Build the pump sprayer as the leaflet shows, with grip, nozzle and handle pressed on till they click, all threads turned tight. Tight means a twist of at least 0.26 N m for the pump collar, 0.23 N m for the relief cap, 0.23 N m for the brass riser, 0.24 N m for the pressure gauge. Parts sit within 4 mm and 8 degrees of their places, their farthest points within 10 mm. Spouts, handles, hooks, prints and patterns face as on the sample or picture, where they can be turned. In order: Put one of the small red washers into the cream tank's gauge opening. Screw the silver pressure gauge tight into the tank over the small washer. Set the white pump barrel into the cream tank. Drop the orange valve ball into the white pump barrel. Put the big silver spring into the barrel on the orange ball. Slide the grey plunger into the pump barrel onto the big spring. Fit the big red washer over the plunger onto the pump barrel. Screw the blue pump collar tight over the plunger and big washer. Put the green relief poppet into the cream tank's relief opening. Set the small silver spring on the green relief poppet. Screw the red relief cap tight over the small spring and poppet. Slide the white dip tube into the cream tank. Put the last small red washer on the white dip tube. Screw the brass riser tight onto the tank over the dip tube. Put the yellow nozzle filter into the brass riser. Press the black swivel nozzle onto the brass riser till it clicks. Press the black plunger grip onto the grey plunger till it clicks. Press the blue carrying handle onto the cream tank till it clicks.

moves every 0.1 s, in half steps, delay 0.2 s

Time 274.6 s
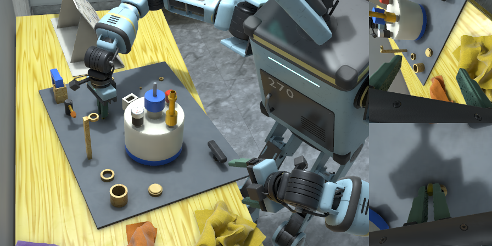C542 R448767553499600500441500581010e484687617 L546722447451562561538579452090e649705407

R500480500500500500497e502490504
R500454500e503484506
R502426496
R507408493
R513400489
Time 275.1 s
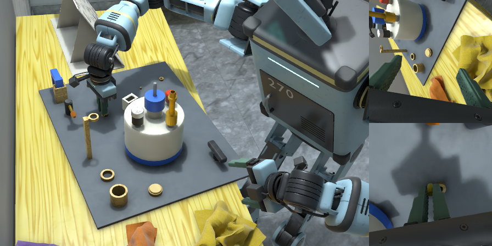C542 R448763553499600500441500581009e485686618 L546722447451562561539579452090e649705407

R520398486
R526398481500498500500
R533404475
R539408470e497468486
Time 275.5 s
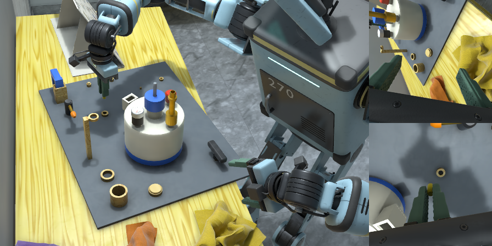C542 R451741551499600500441499581009e486682621 L546722447451562561538579452090e649705407

R548414465e494462477
R557422457e493464473
R563430454e493462469
R567440451
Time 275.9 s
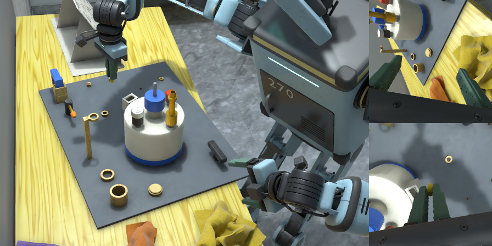C542 R460721545498600500440499580009e485676618 L546722448451562561538579452090e649705407

R574446447
R576452445
R578458444
R578462442500498498500e500452444
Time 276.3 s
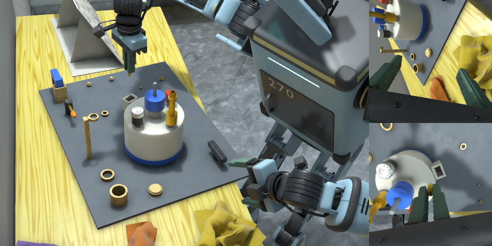C542 R475707534498600500440499580009e484667610 L546722448451562561538579452090e649705407

R580466440e504448440
R580478442
R576492445
R550514463
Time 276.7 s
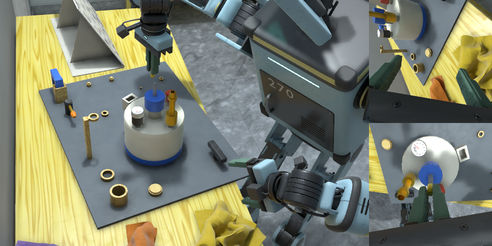C542 R492698521499600500440499580009e484657597 L546722448451562561538579452090e649705407

R526528483
R509522495
hold
R500502500
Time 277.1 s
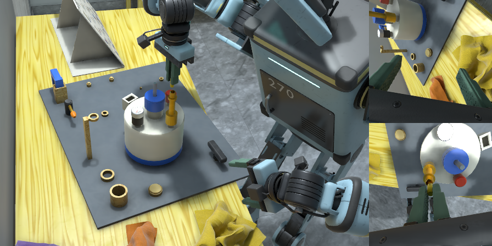C542 R504700513499600500440499580009e484653587 L547722447451562561538579452090e649705407

hold
hold
R498504500
R500508498
R500510498
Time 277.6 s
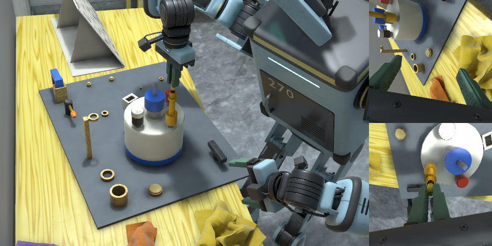C542 R505701513499600500439500580009e483654587 L546722447451562561538579452090e649705407

R500510500
R500510500
R500508500
R500508500
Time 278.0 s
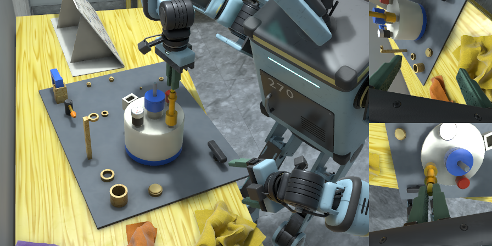C542 R505703512499600500439500580009e483654587 L546722447451562561538579452090e649705407

R500510500
R498510500
R498510500
R500510500
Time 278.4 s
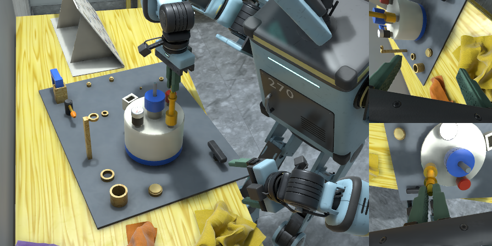C542 R505705512499600500439500580009e483655587 L547722447451562561538579452090e649705407

R500510500
hold
R500502500
hold
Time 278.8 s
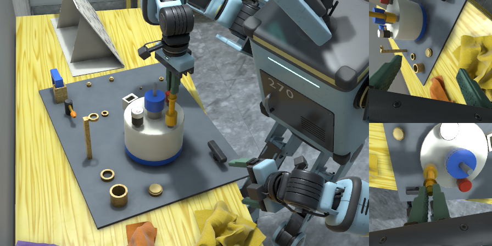C542 R505707512499600500439500580009e482656587 L546722447451562561538579452090e649705407

hold
R500500500500500500508
hold
hold
hold
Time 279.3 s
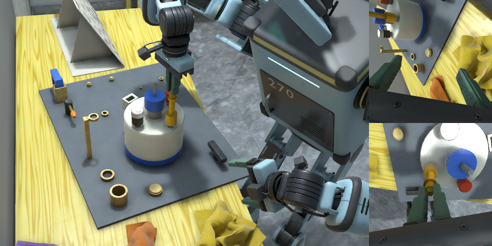C542 R505707512499600500439500580017e482656587 L546722447451562561538579452090e649705407

R500490500e504490502
R500474500e508482503
R487464507500496502500
R464464518500488500500
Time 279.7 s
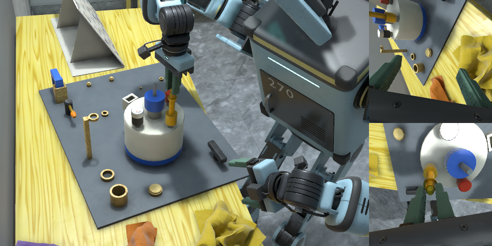C542 R504706512499600500439500580017e483656587 L546722447451562561538579452090e649705407

R438478532500480500500
R421506542500476500500
R415526546500474500527
R413536545500472500500
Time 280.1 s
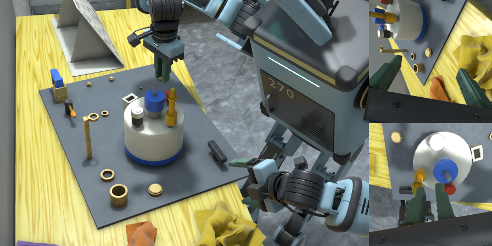C542 R495700517499600500431500573017e483656592 L547722447451562561538579452090e649705407

R417540544500472500500e500536544
R419542542500474500500e502530538
R419544542500474502500
R419548542500474502500
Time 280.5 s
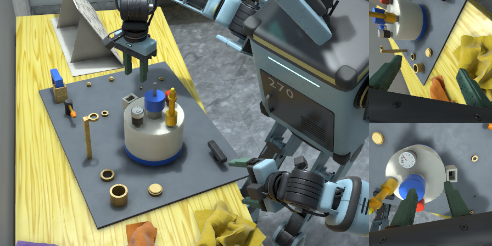C542 R476708527500600499418500557044e482665603 L546722447451562561538579452090e649705407

R419548542500474502500
R419548542500474500500
R421548542500474500500
R421550542500474502500
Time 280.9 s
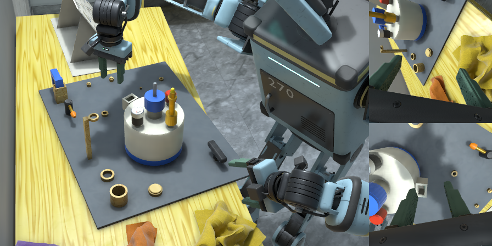C542 R458718537499600499408500540044e482673610 L546722447451562561538579452090e649705407

R421550542500476502500e502512504
R422550540500476502500
R424554539500476502500
R426560539502476502500
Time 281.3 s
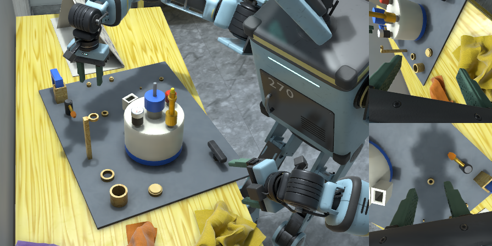C542 R440730546500600499402500522044e482677612 L546722448451562561538579452090e649705407

R432564535502478502500
R441570530500480500500
R456566522500484500500
R475554512
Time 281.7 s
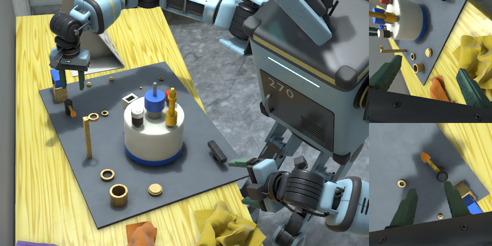C542 R424743554499600500400499504044e481681609 L546722447451562561538579452090e649705407

R491536505500498502500
hold
R500502500
hold
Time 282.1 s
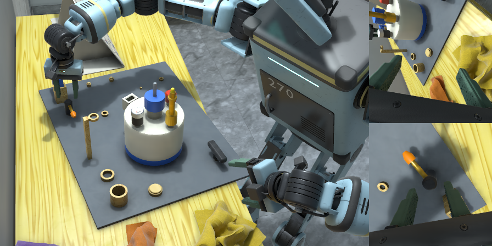C542 R420753557499600500400499499044e479685605 L546722447451562561538579452090e649705407

hold
R500508496506500503500
R501520494510500505500
R500538496508500505500
R500548500506500503500e495508485
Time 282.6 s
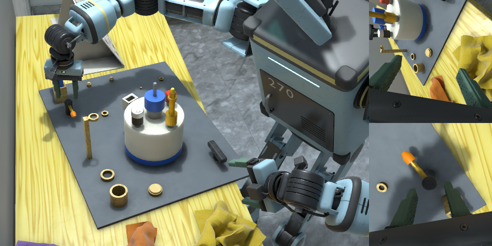C542 R419754556498600501400498499044e479685605 L546722448451562561538579452090e649705407

R500542502
R500530502
R500516502
hold
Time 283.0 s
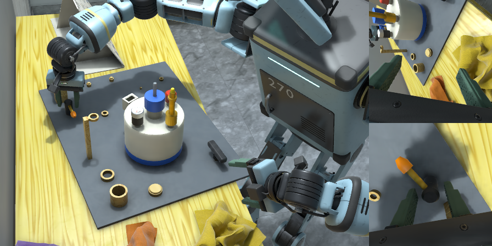C542 R419763556496600506400496499044e478687602 L546722447451562561538579452090e649705407

hold
R500500500500500500460
R500500500500500500460
R500500500500500500461
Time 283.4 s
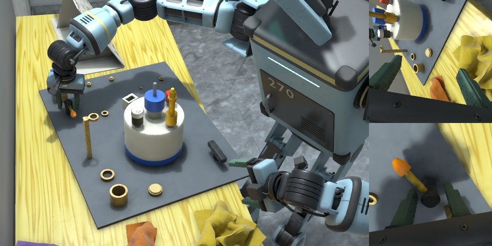C542 R419765556496600506400496499044e478688601 L546722447451562561538579452090e649705407

hold
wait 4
R500482500
R500464500
R500450500
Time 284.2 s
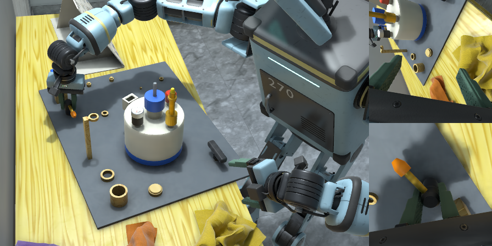C542 R419765556496600506400496499025e478688601 L546722447451562561538579452090e649705407

R502440498
R513424493498498500500
R526412485498496498500
R542412478500494498500
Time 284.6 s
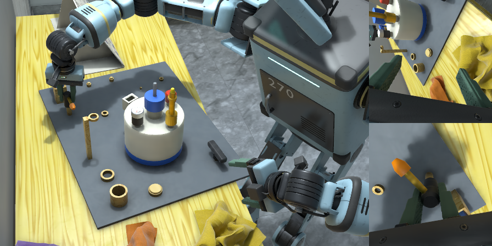C542 R420755556496600506400496499025e479685603 L546722447451562561538579452090e649705407

R555418469500494498500e508470519
R564426466500492498500e511472515
R570432463498492498500e507480511
R574438461498490498500e505482507
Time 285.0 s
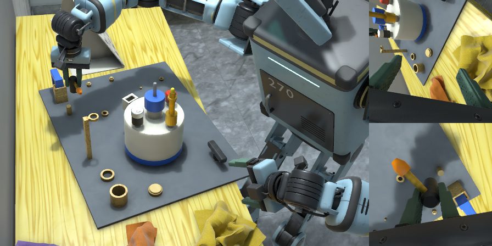C542 R428736551496600505400496495025e481679608 L546722448451562561538579452090e649705407

R576442460498490498500e504480500
R579442458498490498500e502480496
R581448458498490498500e501478490
R581448456498490498500
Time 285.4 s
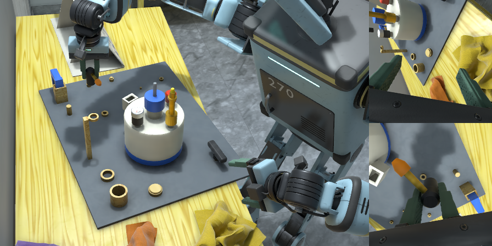C542 R444721543496600503401496488025e482674610 L546722448451562561538579452090e649705407

R583450456498490498500
R583450456498490498500
R583452456498490498500
R585454456498488496500e499466466
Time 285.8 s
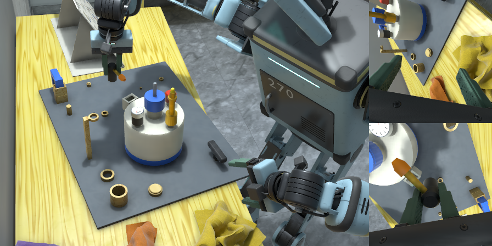C542 R463710534497600502402497480025e482669607 L546722448451562561538579452090e649705407

R583458456498488496500e502460460
R585460454498490498500e502462456
R587464455498490498500e505462452
R587470455498488498500e507462450
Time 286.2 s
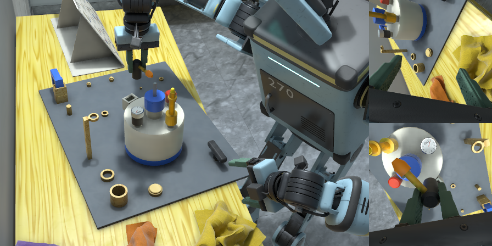C542 R481699524498600501404498472025e482662600 L546722448451562561538579452090e649705407

R581482458498490498500
R557504470498494498500
R530522483500496498500
R511520495
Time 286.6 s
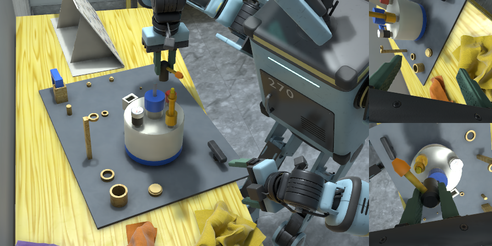C542 R500693515499600500407499464025e484654589 L547722447451562561538579452090e649705407

hold
hold
hold
hold
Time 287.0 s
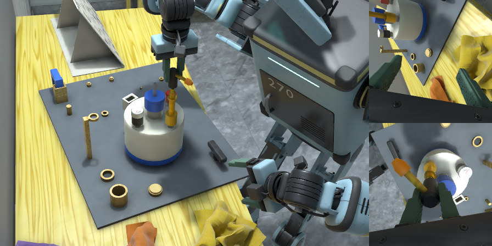C542 R504697513500600500407500463025e483654586 L546722448451562561538579452090e649705407

R500504498500502502500
R502510498
R502512500
R500510500
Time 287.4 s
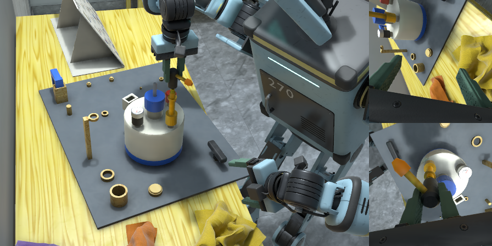C542 R505697512499600500407499463025e483654586 L546722447451562561538579452090e649705407

R500510500
R500510500
R500510500
R500512500
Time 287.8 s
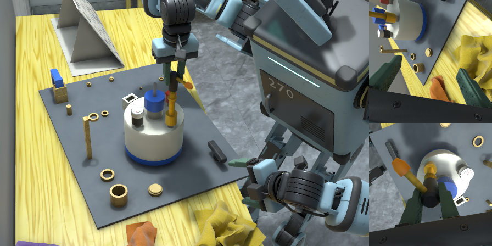C542 R505700512499600500407499463025e483655586 L546722447451562561538579452090e649705407

R500512500
R500510500
R500510500
R500512500
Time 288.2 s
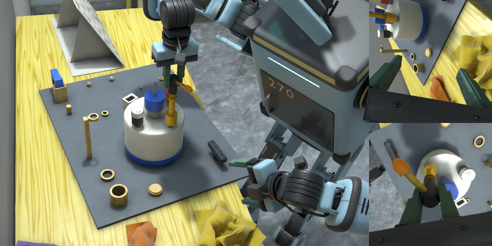C542 R505702512499600500407499464025e482656586 L546722447451562561538579452090e649705407

R500512500
R500510500
R500500500
hold
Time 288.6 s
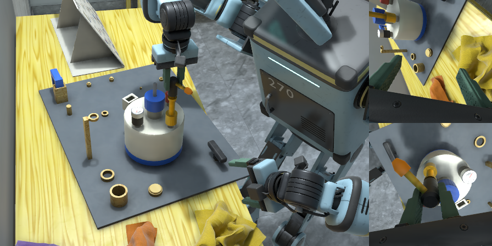C542 R505704512499600499407499464025e482657586 L547722448451562561538579452090e649705407

hold
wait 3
R500506500
R500512500
R500520502502502500500
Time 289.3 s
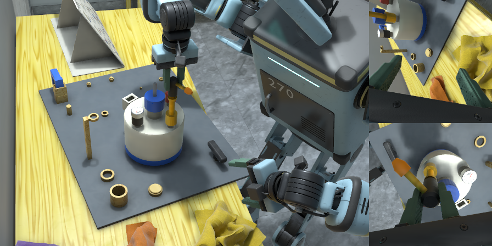C542 R505704512499600500407499464025e482657586 L546722447451562561538579452090e649705407

R500524502
R500526500
R500530500
hold
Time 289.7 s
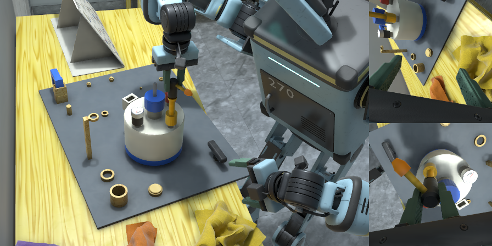C542 R505705512498600500407498464025e482658586 L547722448451562561538579452090e649705407

hold
R498514500
R498502500500498498510
R498500500500498500509
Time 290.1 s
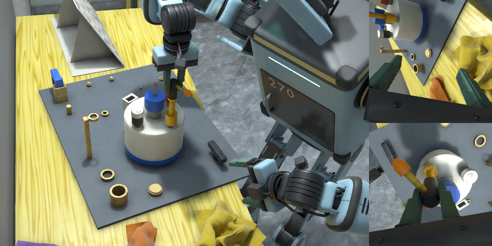C542 R505705512498600500407498464025e481658586 L547722448451562561538579452090e649705407

R500500500500500500500
hold
R502496500
R500480500
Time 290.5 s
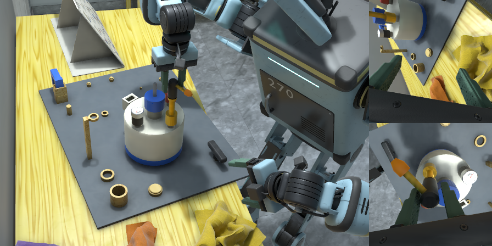C542 R505705512498600500407498464034e481658586 L546722447451562561538579452090e649705407

R500462500
R500454500
R500458502e510478501
R500476502
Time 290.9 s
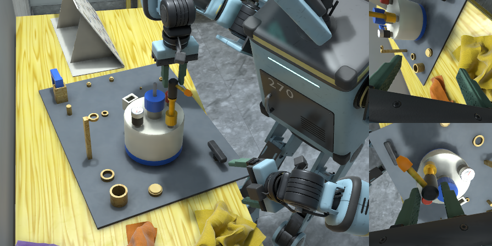C542 R505700512498600500407499464034e482657586 L546722447451562561538579452090e649705407

R500494500
hold
R500500500500500500465
hold
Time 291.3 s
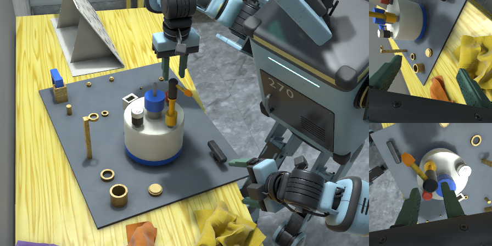C542 R505695513498600500407499464034e483654586 L546722448451562561538579452090e649705407

hold
hold
hold
hold
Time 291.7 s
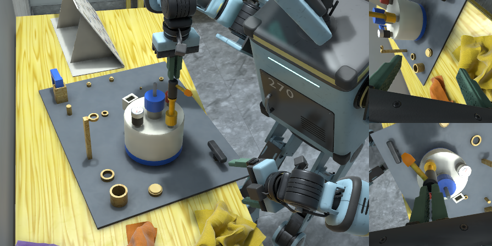C542 R505695513498600500407499464000e483654586 L547722448451562561538579452090e649705407

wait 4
R500506500
R500512500
R500514500
R500514500
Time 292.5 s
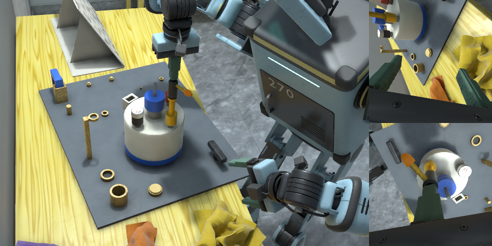C542 R505696513498600500407498464000e483654586 L546722447451562561538579452090e649705407

R500514500
R498520500
R498526500500500498500
R498532500
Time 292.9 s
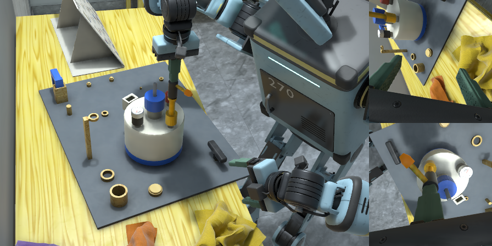C542 R505698513498600499407498464000e483655586 L547722448451562561538579452090e649705407

hold
R498532500
hold
hold
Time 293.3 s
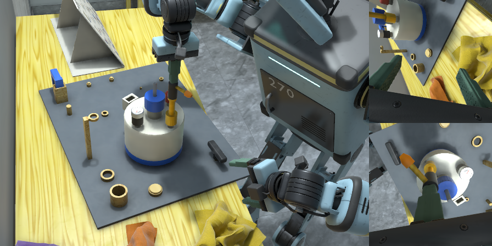C542 R505699513499600499407498464000e482656587 L547722448451562561538579452090e649705407

R498518500
R498510500
R498502498
R498496498500500500535
R500494500
hold
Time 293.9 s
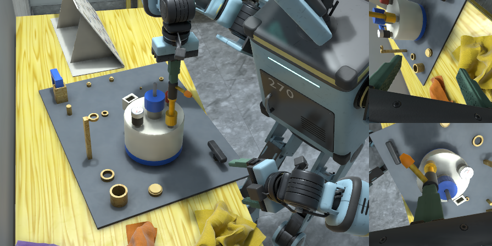C542 R505699513499600500407499464000e482656586 L547722448451562561538579452090e649705407

R500500500
hold
hold
hold
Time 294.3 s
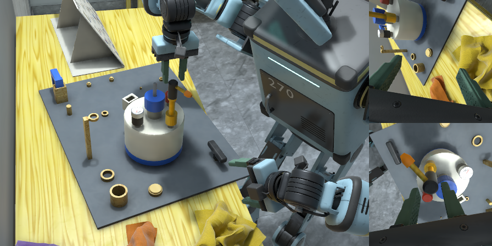C542 R505698513499600499407499464035e483655586 L547722448451562561538579452090e649705407

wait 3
R500502500
R500510498
R500520498
R500524500502500500500
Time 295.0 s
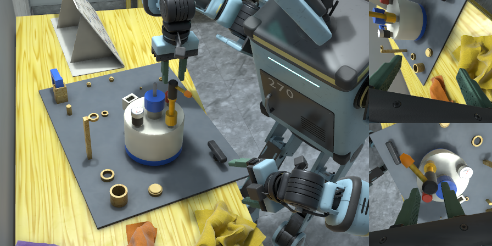C542 R505698513499600499407499464035e483655586 L546722447451562561538579452090e649705407

R500522500
R502514500
hold
hold
